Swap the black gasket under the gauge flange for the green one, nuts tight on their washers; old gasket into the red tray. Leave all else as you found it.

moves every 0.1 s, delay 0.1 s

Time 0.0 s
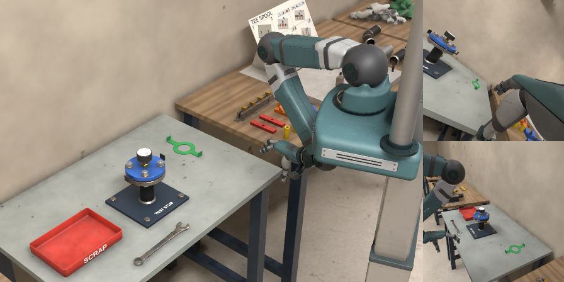C534 R552793660469588536450453573096t515488623i521606624m504606625e548697672

hold
B500500502
B500500508
B500500517
B500500527
B500500536
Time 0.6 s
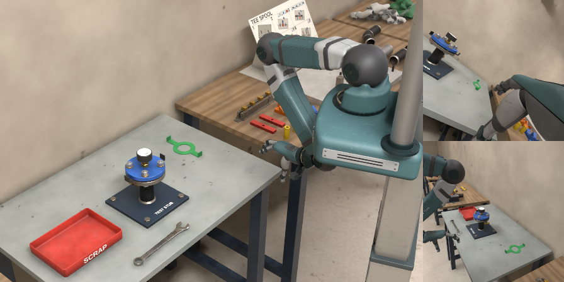C534 R551793659468588535449453572096t515488623i521606624m504606625e547697671

B500500544
B500500551
R500500499 B500500558
B500500565
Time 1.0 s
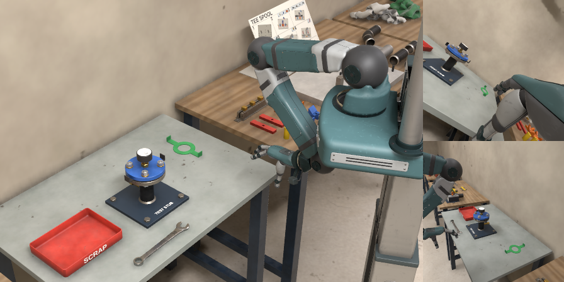C534 R545793651464588531441453565096t515488623i521606624m504606625e539697662

B500500571
B500500576
R499500500 B500500580
B500500583
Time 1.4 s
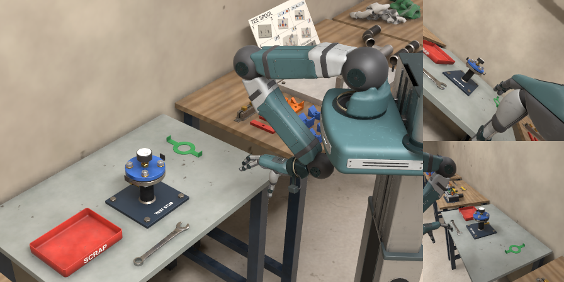C534 R536793636459588524429453552096t515488623i521606624m504606625e528697647

B500500586
R500500499500500500500 B500500587
B500500588
B500500588
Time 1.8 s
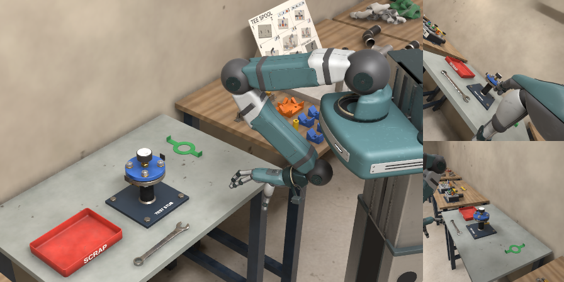C534 R530793617454588513419453534096t515488623i521606624m504606625e520697625

B500500587
B500500585
B500500582
B500500578
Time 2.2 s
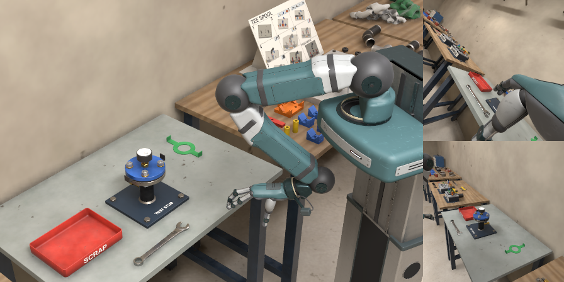C534 R528793596452588501413453513096t515488623i521606624m504606625e516697601

B500500573
R500500501 B500500568
B500500561
B500500554
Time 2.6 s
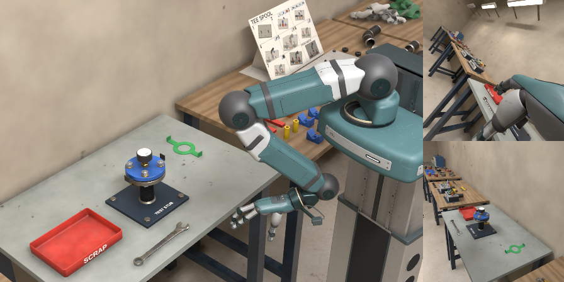C534 R531793578453588491412453494096t515488623i521606624m504606625e518697581

B500500546
B500500538
B500500530
B500500522
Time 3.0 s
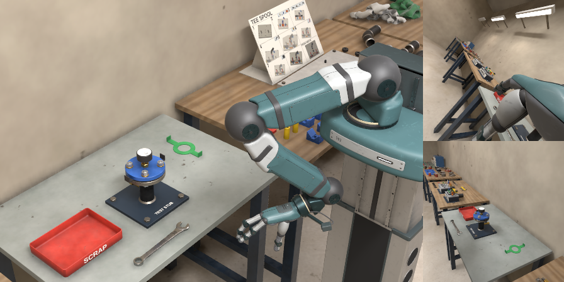C534 R535793568455588485414453482096t515488623i521606624m504606625e522697569

B500500513
R500500501 B501500503
B503500493
B507500483
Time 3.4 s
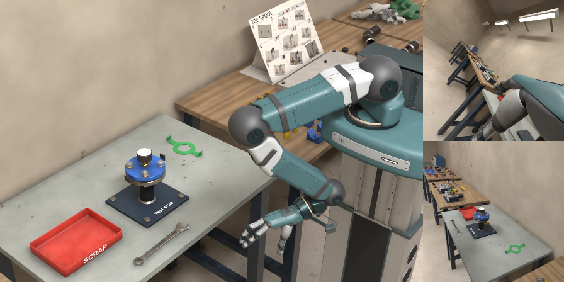C534 R536793564455588483415453478096t515488623i521606624m504606625e523697565

B511500474
R499500500500500500500 B516500464
B520499456
B523499447
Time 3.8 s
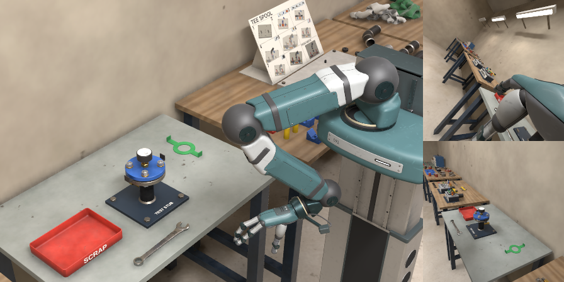C534 R531793566454588486413453484096t515488623i521606624m504606625e518697568

R499500500 B526499440
B530498433
B533498427
B535497423
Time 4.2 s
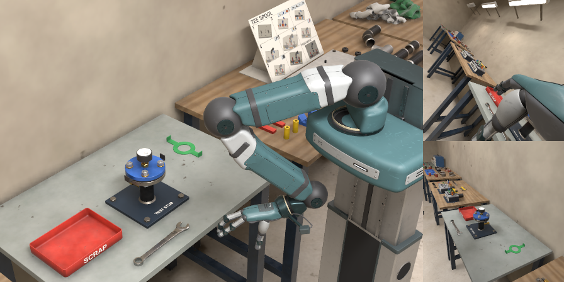C534 R519793573453588494412452499096t515488623i521606624m504606625e507697576

B536497419
R500500501 B537497416
B538497415
B539497414
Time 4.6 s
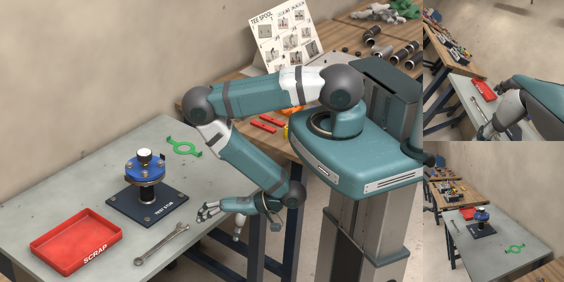C534 R505793585453588505414453519096t515488623i521606624m504606625e493697591

B539497414
B538497415
B537497417
B535497421
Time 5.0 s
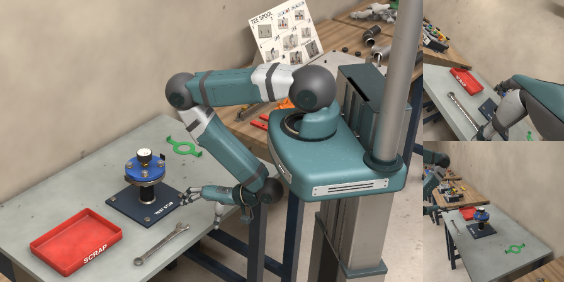C534 R492793601455588516421453539096t515488623i521606624m504606625e483697610

B533497427
B531498433
B528498440
B524498446
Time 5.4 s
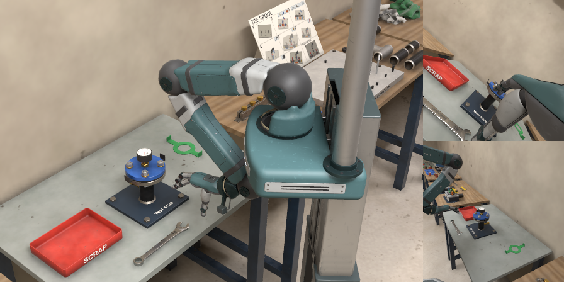C534 R485793618460588526431453555096t515488623i521606624m504606625e478697628

B520498453
B517499463
B513499472
B509499481
